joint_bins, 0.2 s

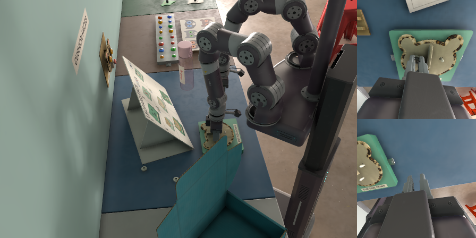R joints -27 26 44 96 0 15 -9, 356 -38 101, 0 0 -100, 59 -81 0, 20. L joints -3 22 57 113 0 -13 30, 261 179 57, 0 0 -100, 46 -89 0, 12. Torso joints 873. Base. Camera -261 1121 1229, 44 -57 -70, -83 -56 -6

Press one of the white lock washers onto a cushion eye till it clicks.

128 128 128 127 128 129 128 53 128 133 130 123 128 126 128 0 128 128 128 128
